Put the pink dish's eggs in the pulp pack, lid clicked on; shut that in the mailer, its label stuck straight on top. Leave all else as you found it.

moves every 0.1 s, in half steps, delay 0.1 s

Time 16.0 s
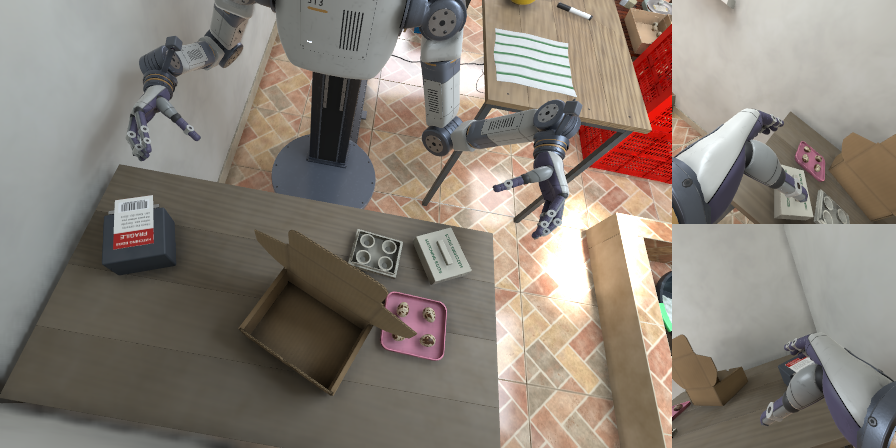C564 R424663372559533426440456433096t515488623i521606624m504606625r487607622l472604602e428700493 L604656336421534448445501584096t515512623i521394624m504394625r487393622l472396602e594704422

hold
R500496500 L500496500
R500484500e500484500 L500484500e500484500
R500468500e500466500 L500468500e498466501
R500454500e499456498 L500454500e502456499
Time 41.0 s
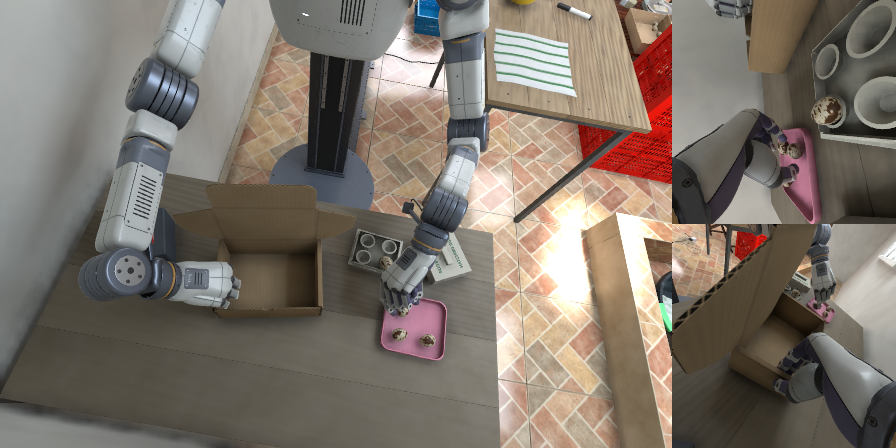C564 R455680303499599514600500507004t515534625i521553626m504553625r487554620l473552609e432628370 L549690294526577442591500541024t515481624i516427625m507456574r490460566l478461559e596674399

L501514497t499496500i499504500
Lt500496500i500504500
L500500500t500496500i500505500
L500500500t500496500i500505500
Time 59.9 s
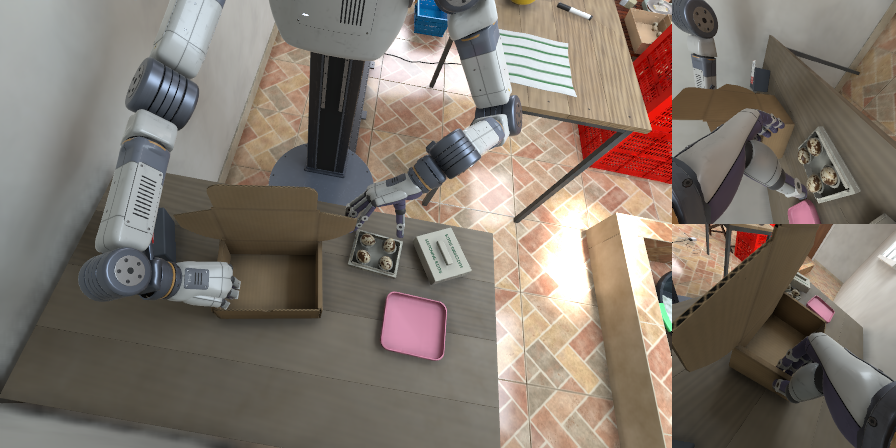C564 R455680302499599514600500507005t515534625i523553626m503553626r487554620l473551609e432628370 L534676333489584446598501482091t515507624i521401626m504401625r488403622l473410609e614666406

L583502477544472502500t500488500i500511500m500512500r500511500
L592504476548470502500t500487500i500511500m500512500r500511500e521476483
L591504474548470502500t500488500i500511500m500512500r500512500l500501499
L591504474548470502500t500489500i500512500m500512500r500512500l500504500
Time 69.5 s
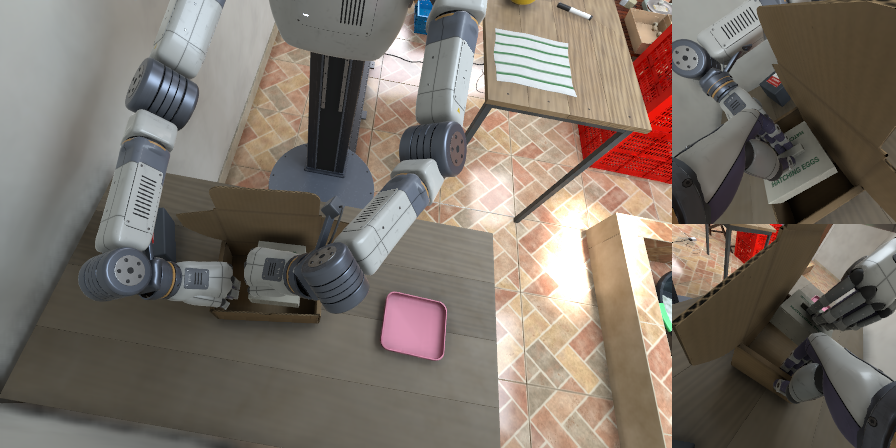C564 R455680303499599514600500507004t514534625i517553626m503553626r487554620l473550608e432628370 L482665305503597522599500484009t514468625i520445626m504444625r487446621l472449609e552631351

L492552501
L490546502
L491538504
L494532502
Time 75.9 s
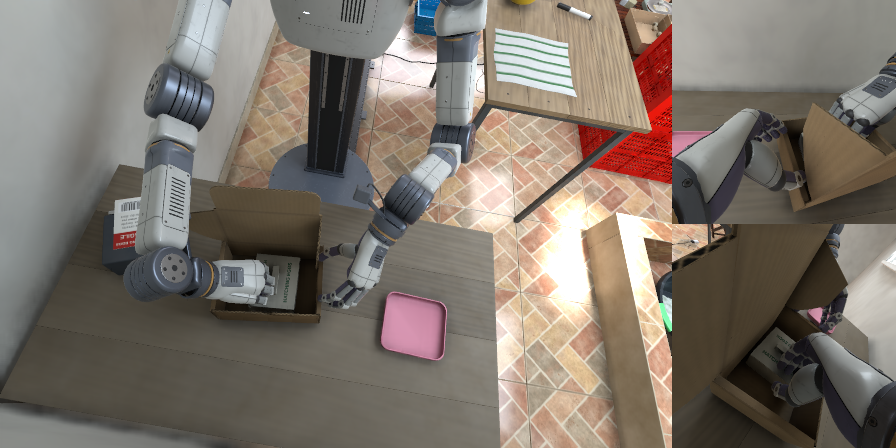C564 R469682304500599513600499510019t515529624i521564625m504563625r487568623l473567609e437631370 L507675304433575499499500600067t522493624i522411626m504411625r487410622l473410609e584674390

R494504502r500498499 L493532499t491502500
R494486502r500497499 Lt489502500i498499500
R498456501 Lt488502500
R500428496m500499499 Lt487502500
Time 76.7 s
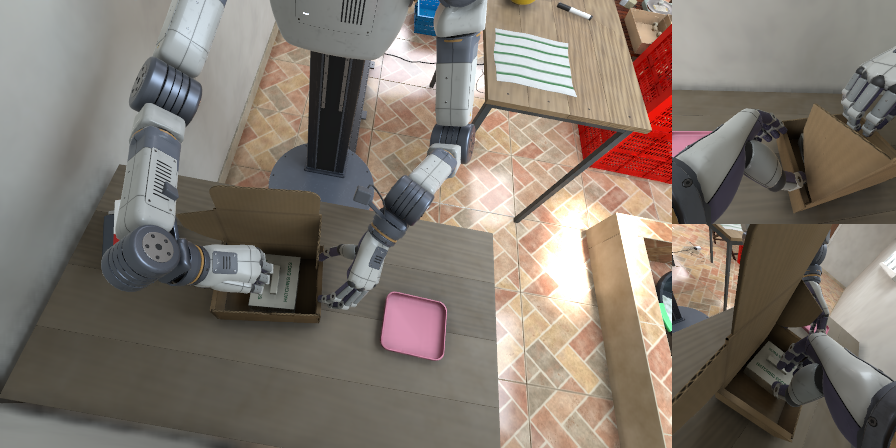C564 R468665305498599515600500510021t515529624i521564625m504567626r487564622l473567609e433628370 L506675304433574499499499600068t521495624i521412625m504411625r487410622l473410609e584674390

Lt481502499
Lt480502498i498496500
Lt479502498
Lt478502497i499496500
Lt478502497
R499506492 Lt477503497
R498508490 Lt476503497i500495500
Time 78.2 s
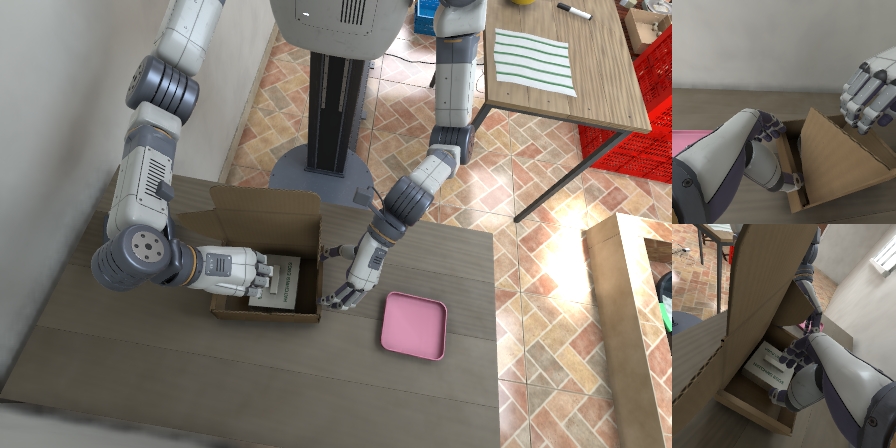C564 R467664304503599517600497501052t515514625i521581626m504580626r487580622l472583609e431627370 L506675304433574500498498600071t518496624i521408626m504411625r487410622l473410609e583674389

R475482480510552483500m500507499 Lt473502496i500503500
R475482480512554482500i500501500l500501500 Li500502500
R475482482512552482500 Li500502500
R475484482510552483500
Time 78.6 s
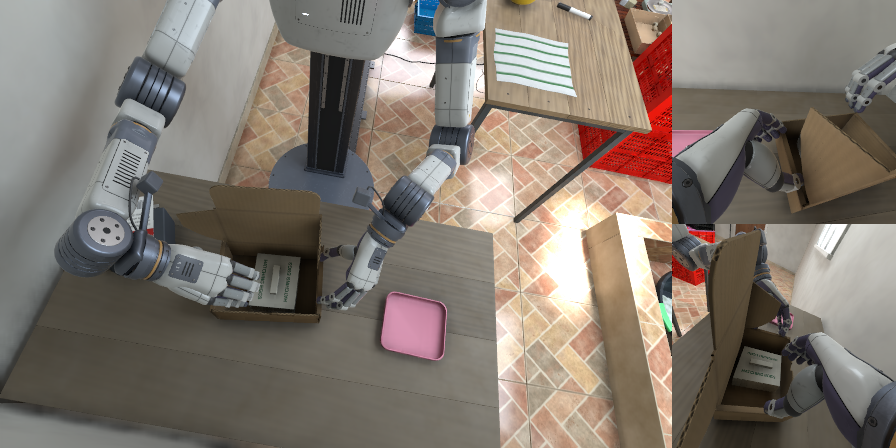C564 R462659300524595520590486459078t515500624i521593625m504593625r487593621l472594607e422634376 L506675304433574501498497600070t517496624i521410626m504411625r487410622l473410609e583674389

R474482483510552483500
R474482484512552482500 Lt474503496
R476482484512552482500e465526536
R476482484512552482500e467526537 Li500501499
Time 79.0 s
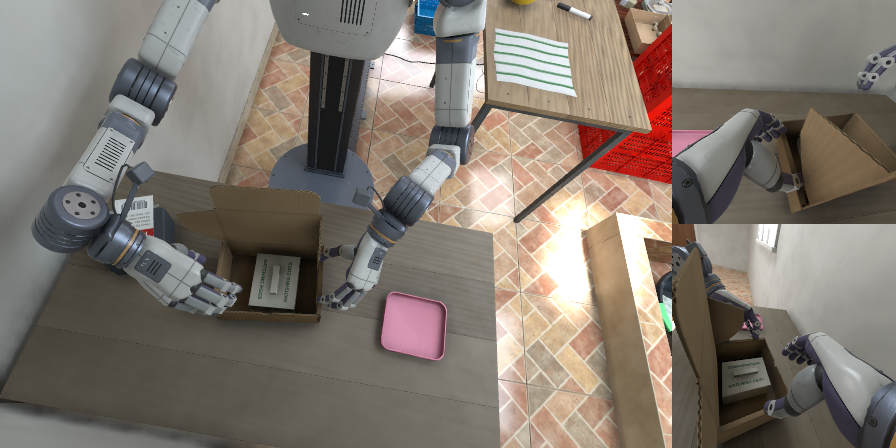C564 R458654298541590516570481431078t515500624i521593625m504594625r487593621l472594607e417640382 L506675304433574501498497600070t517496624i521411626m504411625r487410622l473410609e583674389

R476482484512552482500 Lt475503496
R477484486511552485500
R477482486511554485500 Li500499500
R477482486512554482500
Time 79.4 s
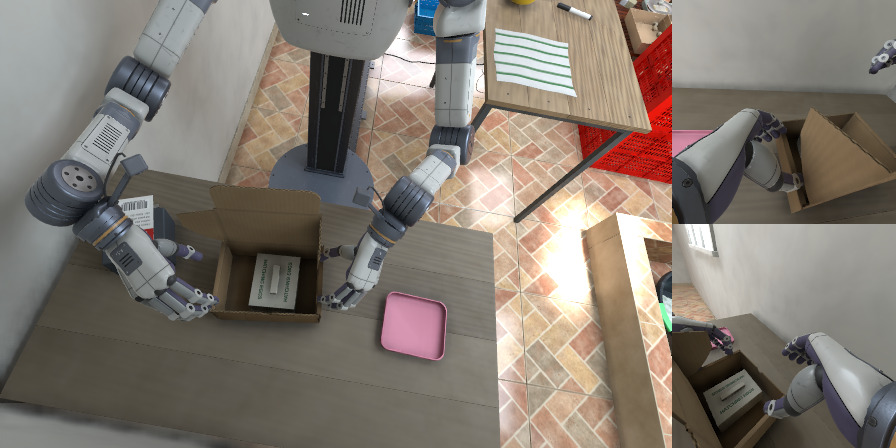C564 R454650295555583504536481409078t515500624i521593625m504594625r487593621l472594607e410645389 L506675304433574501498497600069t517496624i521412625m504411625r487410622l473410609e583674389

R479482485512552482500 Lt475504496
R479484485512552482500 Lt476504496
R478482489510552483500
R479484496510552483500
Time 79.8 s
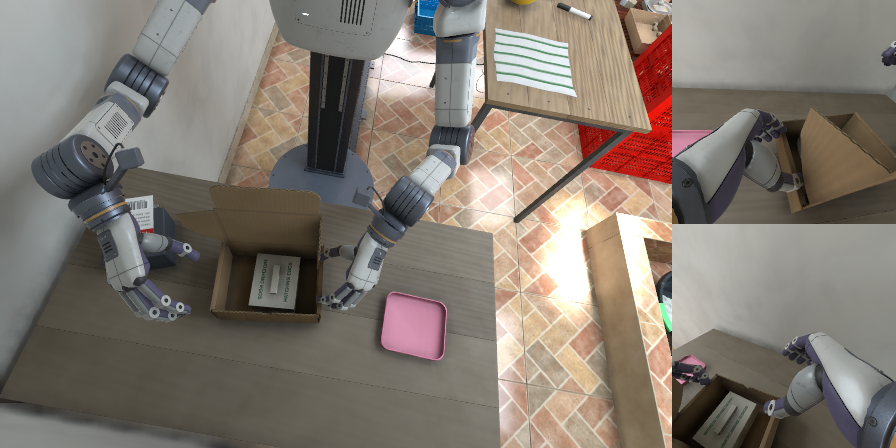C564 R449645292564576487496487401078t515500624i521593625m504594625r487593621l472594607e407649395 L506675304433574501498497600070t518496624i521411625m504411625r487410622l473410609e583674389

R480484510510552481500
R481486527509552479500
R480488553509552479500
R481490577507550480500 Lt477504496
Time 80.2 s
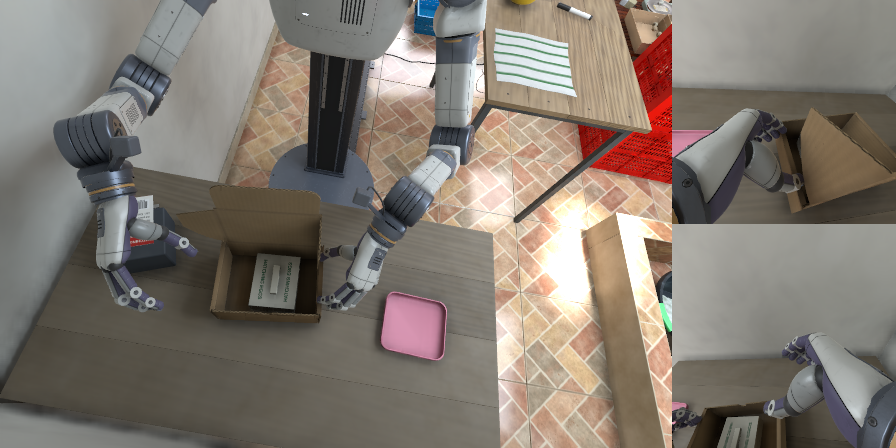C564 R445640294565569467458496409078t515500624i521593625m504594625r487593621l472594607e407654400 L506675304433574501498497600070t518496624i521411625m504411625r487410622l473410609e583674389

R485492597504548479500
R489496606503546480500 Lt477503497i500500501
R498510607504540483500
R507526603506532487500 Lt476502497
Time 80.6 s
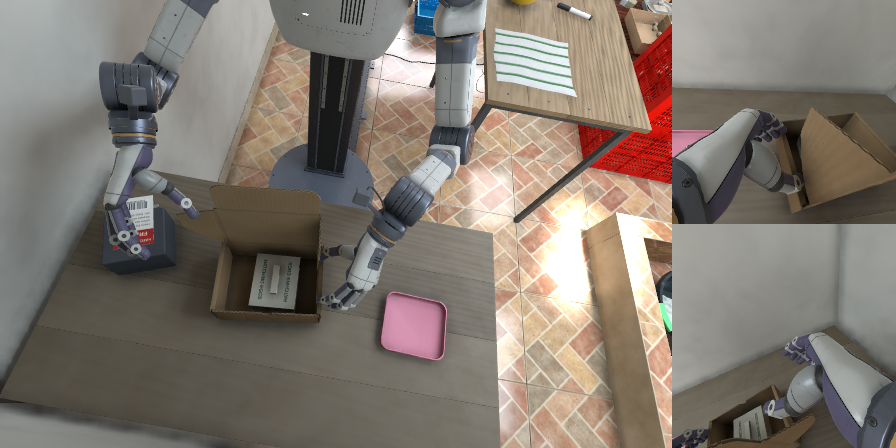C564 R441638313559560446429507430078t515500624i521593625m504594625r487593621l472594607e406663414 L506675304433574501498497600070t518496624i521411625m504411625r487410622l473410609e583674389

R520546593506520489500
R530562579506510493500 Lt476502496i499499500
R537578548507502497500
R539584512508500499500e526524548
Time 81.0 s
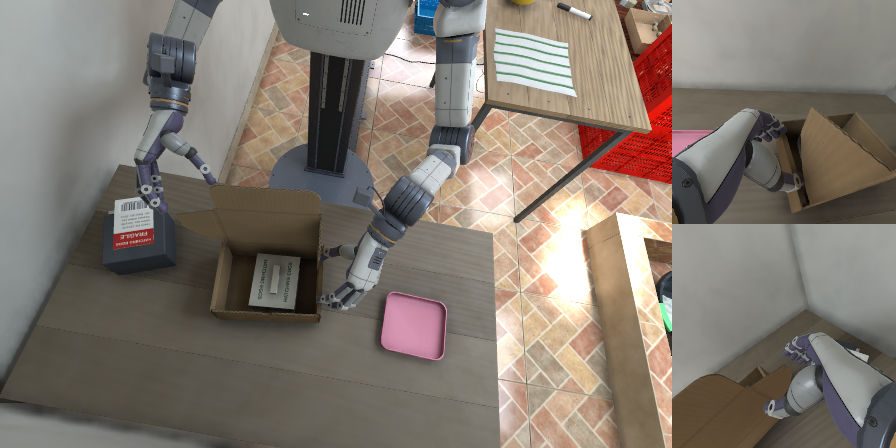C564 R444645333553557437418514444078t515500624i521593625m504594625r487593621l472594607e410672430 L506675304433574501498498600070t518496624i521411626m504411625r487410622l473410609e583674389

R533560465e525512497
R524526430
R528506420 Lt476502496i500500499
R540498428
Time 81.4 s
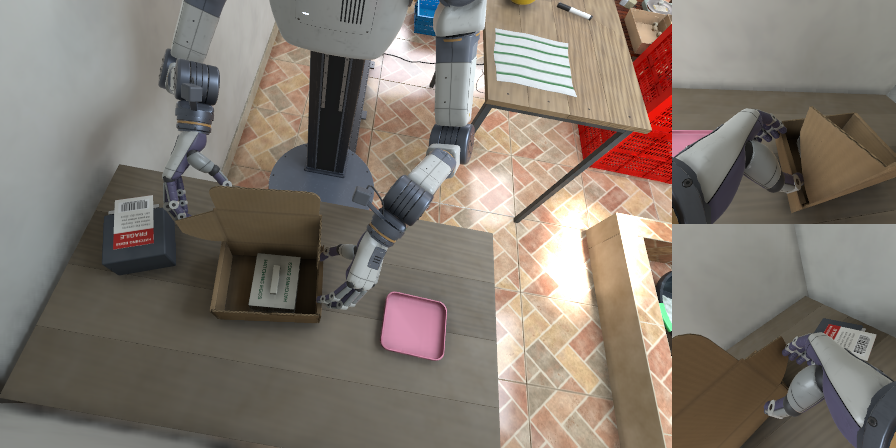C564 R451656330553559439418516445078t515500624i521593625m504594625r487593621l472594607e416675432 L506675304433574500498498600070t518495624i521410626m504411625r487410622l473410609e583674389

R550494441 Lt476500496m501499500
R551490451 Lt475500497
R537496448 Lt475499497
R519506441i502499500e515488457 Lt475498497i500501500m501499501
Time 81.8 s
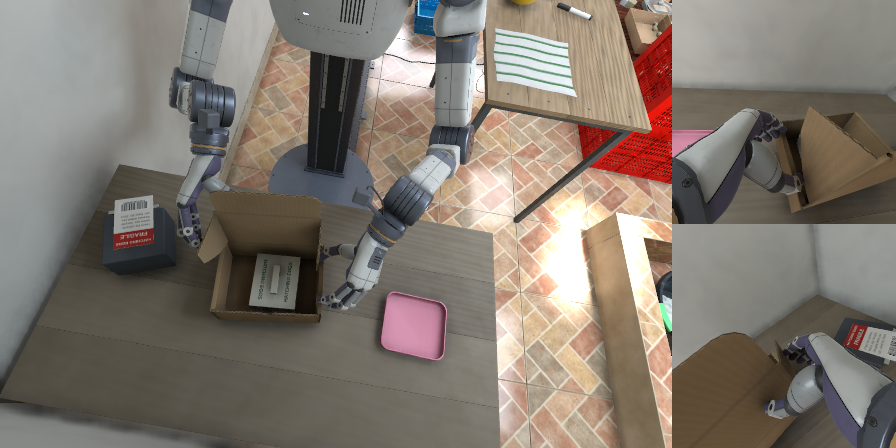C564 R460655318553559439418517445079t514500624i520594625m504594625r487593621l472594607e424675418 L506675304433574500498497600070t517496623i521410625m504411625r487410622l473410609e583674389

R507518437i502498501
R501524439 Lt475498497
R501526448t503502501i501497501
R500524457
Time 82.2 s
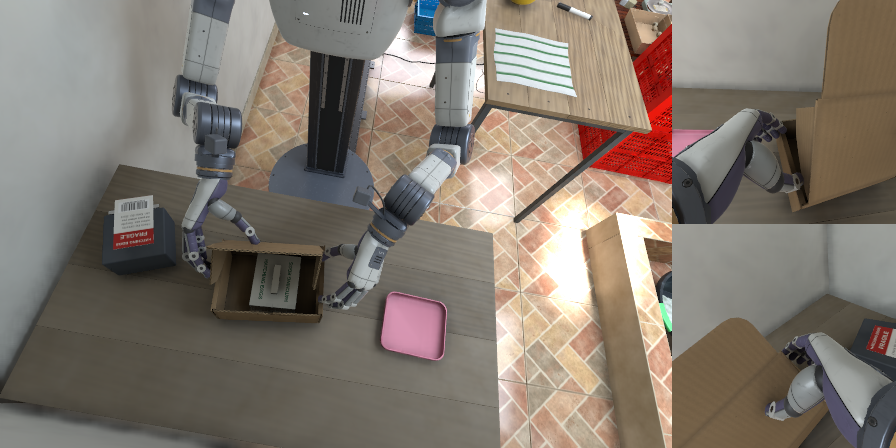C564 R463657305553559440418517444081t512498624i522595625m504594625r487593621l472594607e428672410 L506675304433574500498497600069t517495624i521411625m504411625r487410622l473410609e583674389

R500518472t505504501i500496500
Rt503505501i499500500m500498500r500496500l500497501 Lt475499496
Rt502509501i499499500m500497500
Lt475500496
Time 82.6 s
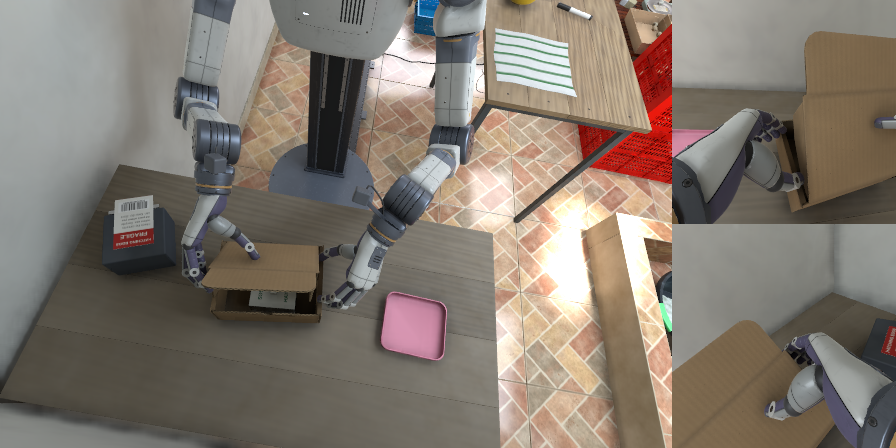C564 R463659302553559440419516444080t513498624i522592626m504594625r487593621l473593608e429672409 L506675304433574500498497600069t518494624i521411625m504411626r487410622l473410609e583674389

R500504494501504502500
R499502498497512510500 Lt475500497
R501496502496524517500e517502493
R502492506493536526500e511492480 Lt475500497m501499500
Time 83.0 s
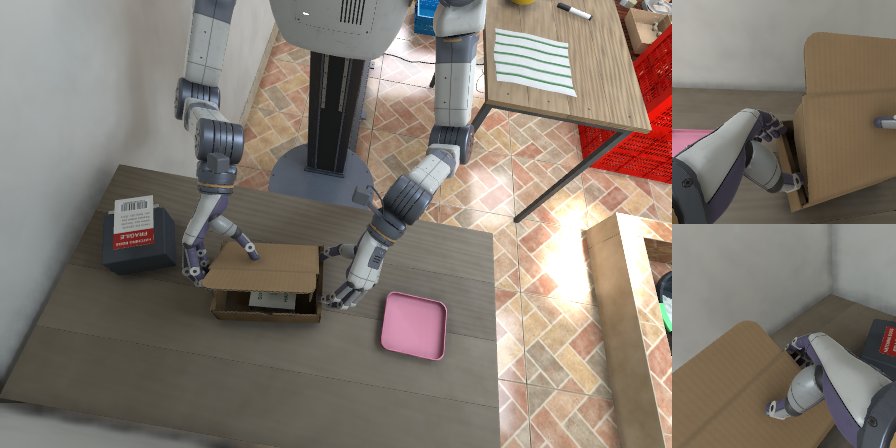C564 R463659302550560438417514447077t512500624i521591626m504593625r487590621l473588609e430672408 L506675304433574500498498600069t518495624i521411625m504411626r487410622l473410609e583674389

R505488507491544532500m500499500r500498500l499501500e505480465
R504488509490546534500t503504500m500501500r500504500l499507498e511478459
R505488507490548534500t503498500i500502500m500502500e530482458 Lt475501497
R506488504492544538500t504497500e550488463
